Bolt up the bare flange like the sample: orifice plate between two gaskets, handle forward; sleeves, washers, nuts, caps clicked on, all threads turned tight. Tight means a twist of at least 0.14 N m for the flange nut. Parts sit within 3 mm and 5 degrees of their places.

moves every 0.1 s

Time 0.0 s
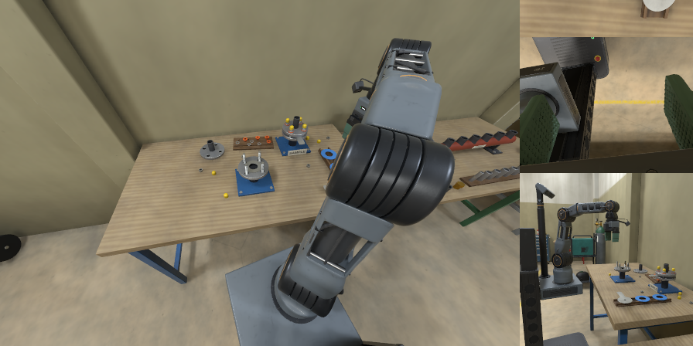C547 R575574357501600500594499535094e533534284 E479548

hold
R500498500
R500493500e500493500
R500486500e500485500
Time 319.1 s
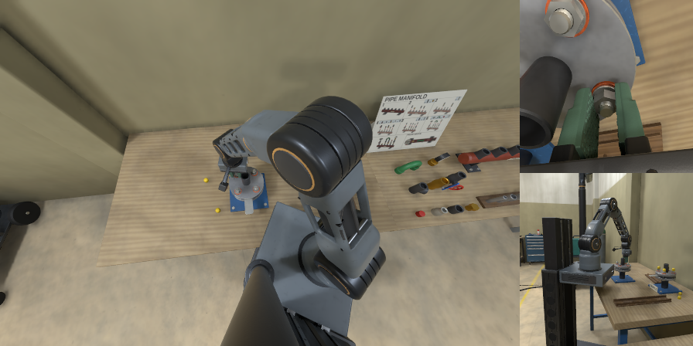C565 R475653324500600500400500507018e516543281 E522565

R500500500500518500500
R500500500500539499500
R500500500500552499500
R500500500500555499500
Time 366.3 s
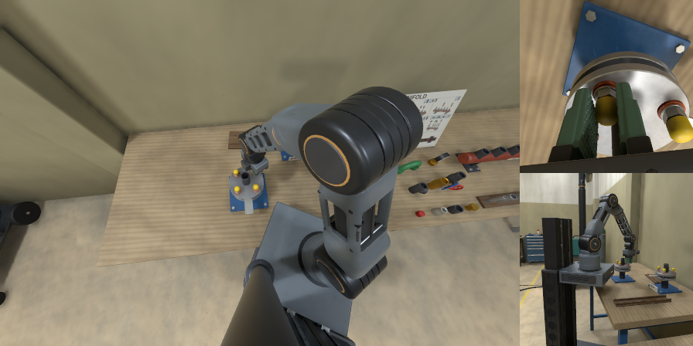C565 R494652327500600500559500420020e525539281 E522565

R500499500
hold
hold
R500499500500500500540
hold
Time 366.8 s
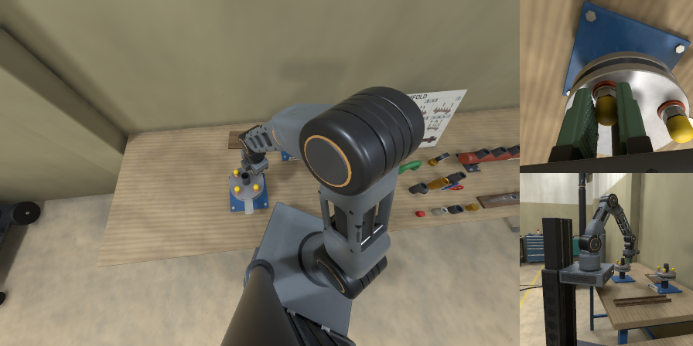C565 R494652326500600500559500420020e526539280 E522565

hold
hold
hold
hold
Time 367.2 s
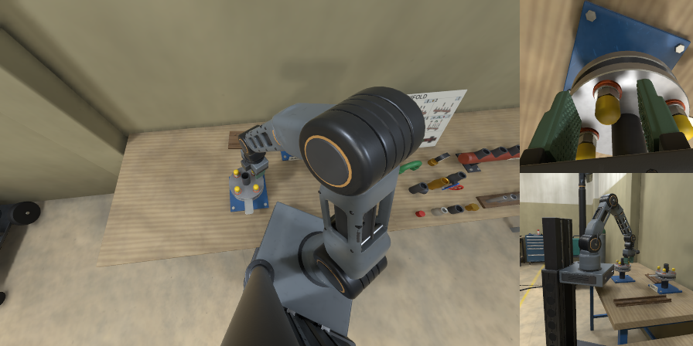C565 R494651326500600500559500420056e526539280 E522565

hold
hold
R500497500
R500486500
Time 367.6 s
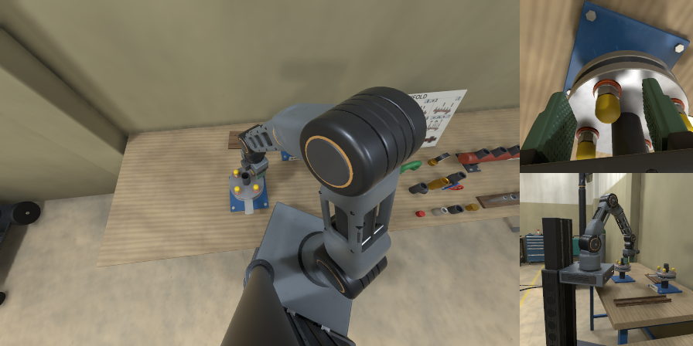C565 R494650326500600500559500420060e526539280 E522565

R503473500
R519466502
R537464504
R545465505
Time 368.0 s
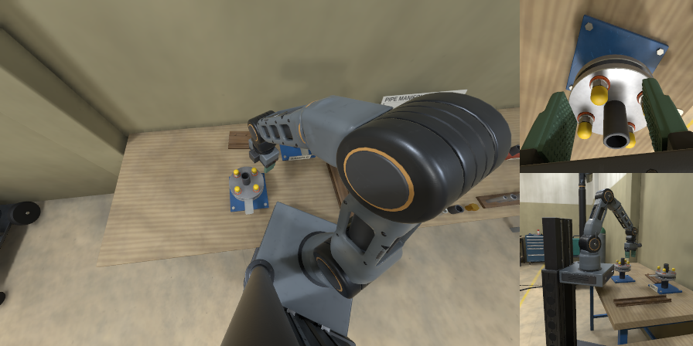C565 R504636327500600501559501420060e534533272 E522565

R543468504
R533477503
R522485502
R512492502
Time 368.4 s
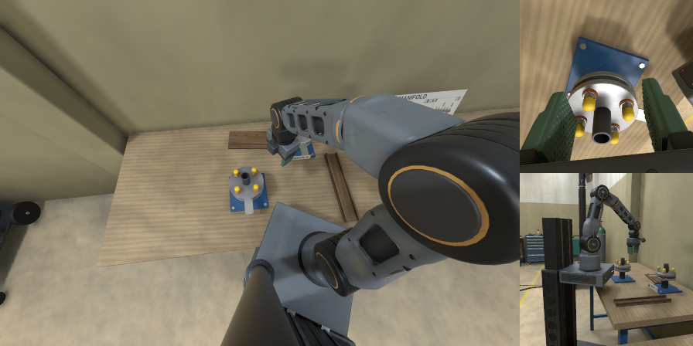C565 R516627328500600500559500420060e542530264 E522565

R506495501
R503498501
hold
hold
